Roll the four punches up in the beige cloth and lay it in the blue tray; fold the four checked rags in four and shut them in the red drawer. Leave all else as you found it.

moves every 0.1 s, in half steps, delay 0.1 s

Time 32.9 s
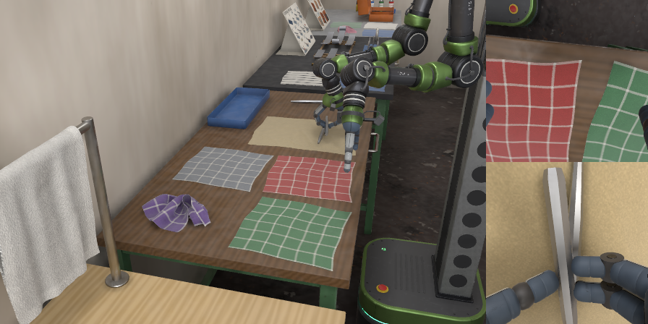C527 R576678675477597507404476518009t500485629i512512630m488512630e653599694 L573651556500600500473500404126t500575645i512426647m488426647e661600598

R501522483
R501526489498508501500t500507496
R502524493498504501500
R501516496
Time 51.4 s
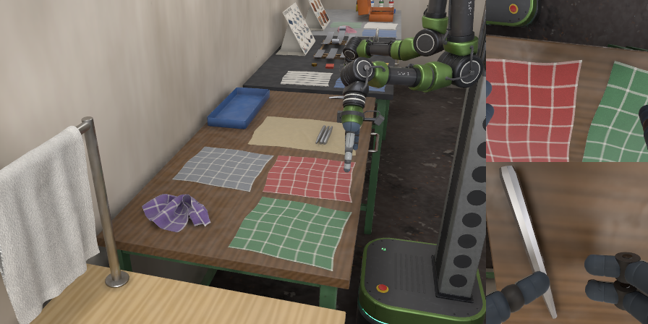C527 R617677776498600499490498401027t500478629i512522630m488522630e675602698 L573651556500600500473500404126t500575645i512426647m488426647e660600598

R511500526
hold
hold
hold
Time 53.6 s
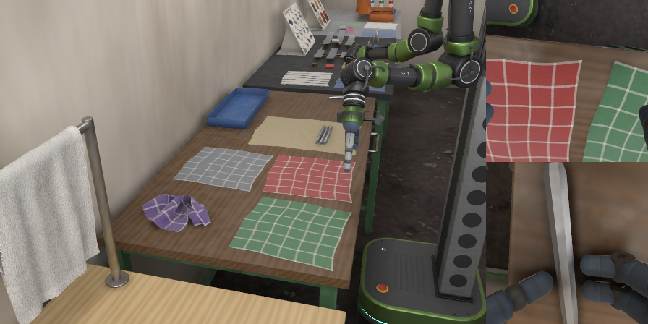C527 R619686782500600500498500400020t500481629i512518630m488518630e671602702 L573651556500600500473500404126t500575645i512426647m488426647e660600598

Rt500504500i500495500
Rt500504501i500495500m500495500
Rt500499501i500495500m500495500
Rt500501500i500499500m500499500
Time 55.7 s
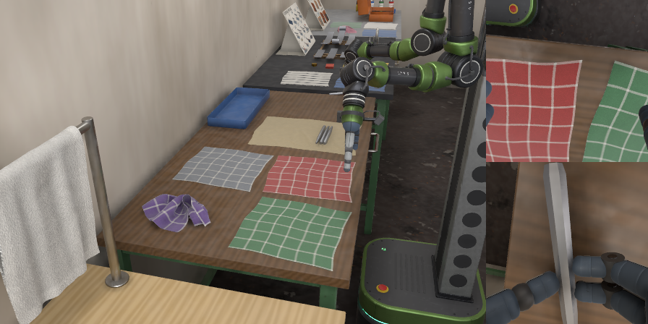C527 R618680779501600499507499400009t500486628i512512630m488512630e673602700 L573651556500600500473500404126t500575645i512426647m488426647e660600598

R471472392497466497500
R469474376497466497500
R466476364497466497500
R463478357497468497500
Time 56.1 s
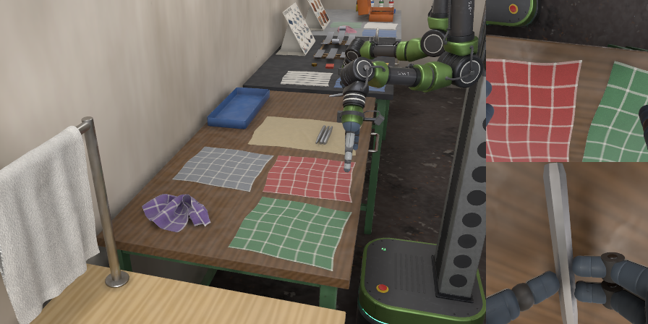C527 R614676763504600499524498403009t500486628i512512630m488512630e680601694 L573651556500600500473500404126t500575645i512426647m488426647e660600598

R461480355497468497500
R462484357495466497500
R464490365496466499500
R463494371496464499500
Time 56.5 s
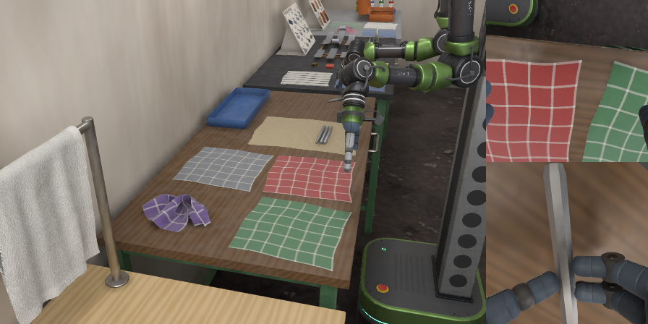C527 R608674741506600499541496409009t500486628i512512630m488512630e689600692 L573651556500600500473500404126t500575645i512426647m488426647e660600598

R463498371496462501500
R459498370496460501500
R456500367497460503500
R453502364497460503500
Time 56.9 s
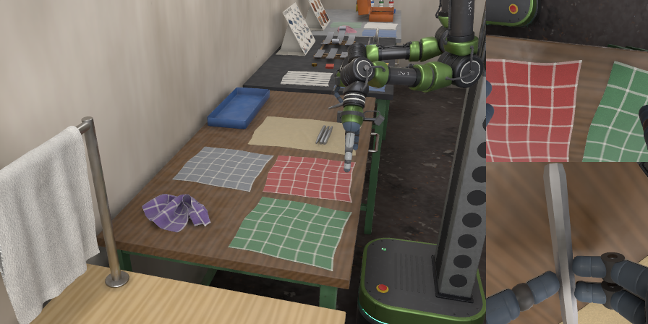C527 R602673722507600499558495419009t500486628i512512630m488512630e692600696 L573651556500600500473500404126t500575645i512426647m488426647e660600598

R451504362497458503500
R448504361497458503500
R450506367497458503500
R451506372497460503500
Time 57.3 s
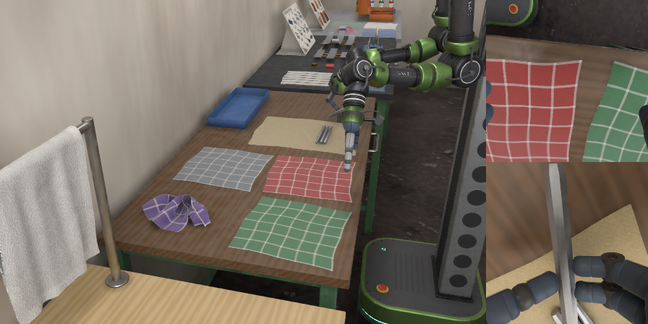C527 R594674702506600500574496433009t500486628i512512630m488512630e689600701 L573651556500600500473500404126t500575645i512426647m488426647e660600598

R455508384494460502500
R457508394494460502500
R464508410497458503500
R471508427497460503500
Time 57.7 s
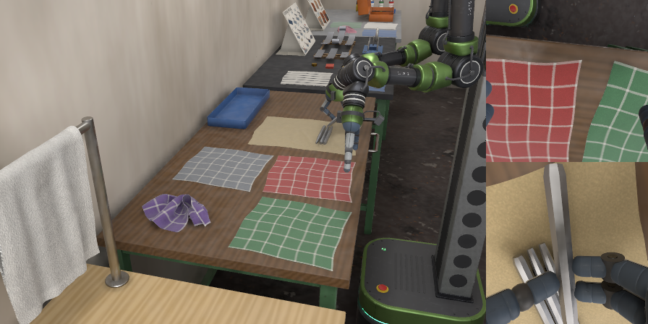C527 R587676684505600499587495450009t500486628i512512630m488512630e681601702 L573651556500600500473500404126t500575645i512426647m488426647e660600598

R479510448497466505500t500506498
R485514463497476505500
R491522476499486504500
R493526483500490506500
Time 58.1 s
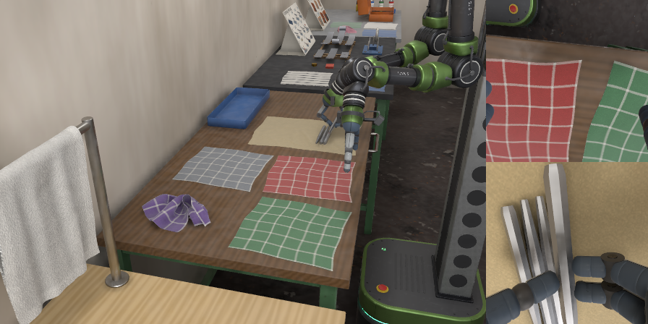C527 R584678676503600499594497466009t500486629i512512630m488512630e677602701 L573651556500600500473500404126t500575645i512426647m488426647e660600598

R497526488
R500522494501496504500
R501514498
R502508499
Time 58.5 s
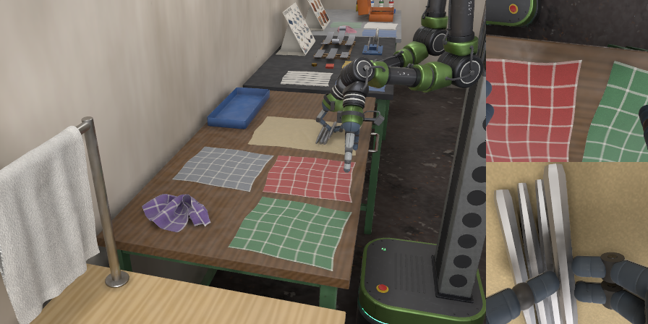C527 R583682674501600500595499469009t500486629i512512630m488512630e676602700 L573651556500600500473500404126t500575645i512426647m488426647e660600598

R502502499501500502500
hold
hold
hold
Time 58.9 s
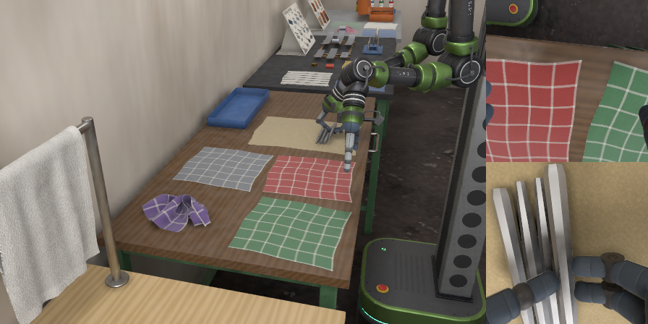C527 R583683674500600500595500469009t500486629i512512630m488512630e676602700 L573651556500600500473500404126t500575645i512426647m488426647e660600598

R502498501t500505497i500495497m500496498
Rt500502499i500498499m500498499
Rt500499500i500501500m500501500
Rt500498500i500502500m500502500
Rt500497500i500504500m500504500
Rt500493500i500509500m500509500
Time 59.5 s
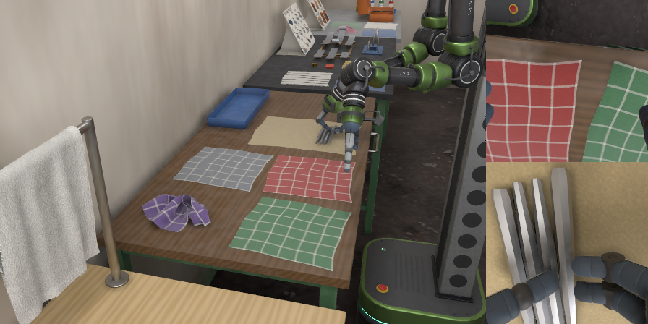C527 R583682674500600500595500469011t500485629i512512630m488512630e676602700 L573651556500600500473500404126t500575645i512426647m488426647e660600598

Rt500493500
R502500499i500506500
Rm500503500
Rm500501501
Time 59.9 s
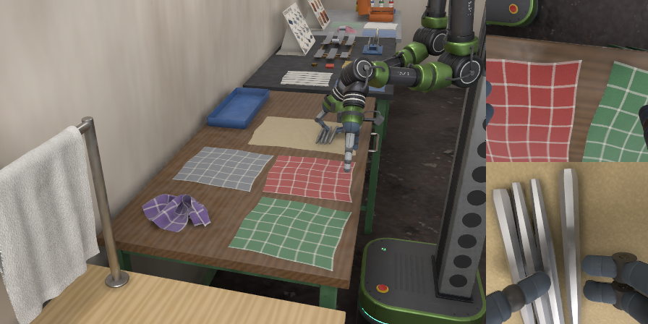C527 R583682674500600500595500469026t500478629i512520630m488520630e676602700 L573651556500600500473500404126t500575645i512426647m488426647e660600598

hold
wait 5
R502488501 L505502517500506500500t500491500i500509500m500509500
R502478501 L509506539500516500500t500488500i500512500m500512500
R505466503 L513512567500528500500t500489500i500511500m500511500
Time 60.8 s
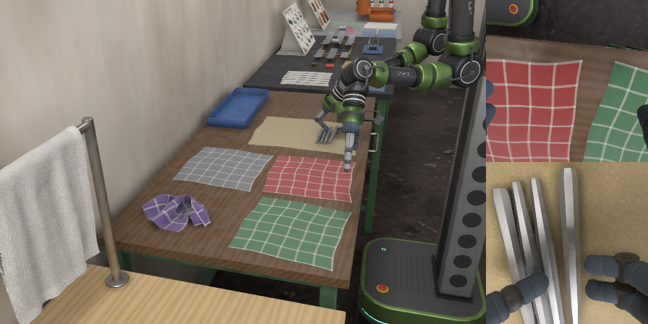C527 R583682674500600500595500469028t500477629i512522630m488522631e676602700 L574651557500600500471500404123t500571646i512431647m488431647e661600598

R507460504 L517516589501536502500t500489499i500511499m500511499
R510464506 L519520603501542502500t500489500i500511500m500511500
R512470507 L520520607501546502500t500489500i500511500m500511500
R517478510 L519520605500548500500t500488500i500512500m500512500
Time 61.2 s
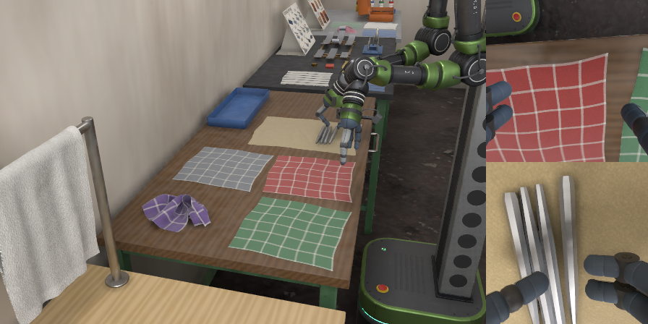C527 R583677674500600500595500469028t500477629i512522630m488522631e678602701 L575653570500600500454500411094t500557646i512445647m488445647e668598597

R520482511 L519520603502548499500t500493500i500504500m500504500
R525484514 L518520601502548499500t500491500i500507500m500507500
R528486517 L518518599502548501500t500498500i500503500m500503500
R531488520500498500500 L519518596502548501500t500492500i500506500m500506500
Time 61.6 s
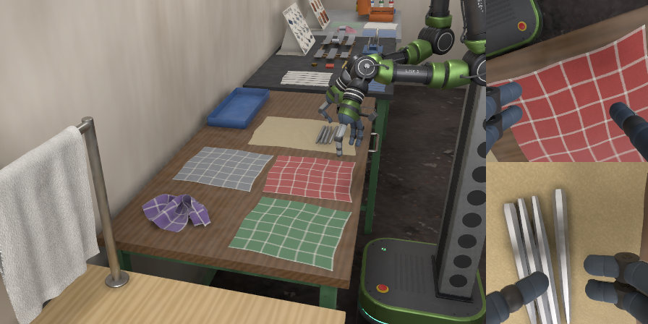C527 R587673676500600500595500469028t500477629i512522630m488522631e682601703 L578657587500600499431499427074t500545646i512454647m488454647e675596589

R536492523 L518516595502548499500t500480497i500516499m500516499
R539492526 L517516591502548499500t500496500i500503500m500503500
R541494528 L518514586502546499500t500504500i500499500m500499500
R536496525 L514512573502540499500
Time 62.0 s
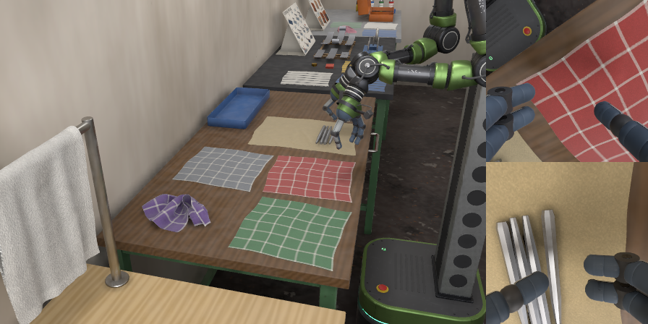C527 R591672679500600500595500470028t500477629i512522630m488522631e686601704 L580659600500600499417500444055t500535645i512463646m488463646e676595583

R531498520 L512510557502532499500i500496500m500496500
R521498515 L508506535502522499500
hold
hold
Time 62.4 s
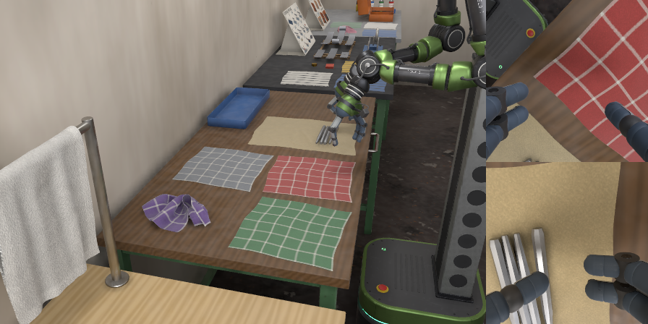C527 R596672683500600500595500470028t500477629i512522630m488522631e692600706 L582661609500600500409500460068t500543645i512458647m488458647e675595578

hold
R502500499
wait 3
Rt500498503i500502503m500502502
Rt500486512i500513511m500513511
Rt500468518i500532517m500532517
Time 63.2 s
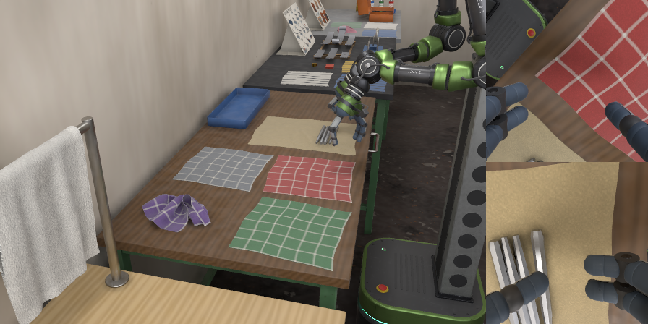C527 R596672683500600500595500470028t500477629i512522631m488522631e692600706 L582661609500600500408500460069t500543645i512457647m488457647e675595578

Rt500456514i500540514m500541514
Rt500462505i500536506m500536506
Rt500478499
Rt500490498i500514498m500513498
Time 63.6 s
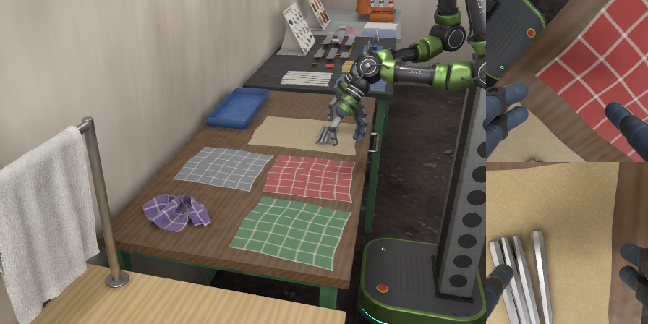C527 R596672683500600500595500470108t500435647i512560648m488561648e692600706 L582661609500600500408500460069t500543645i512457647m488457647e675595578

Ri500507499
hold
R504500501t500509500i500490500m500491500 L504502507500502500500t500492500i500508500m500508500
R507500502t500513500i500488500m500488500 L507504519500508500500t500488500i500512500m500512500
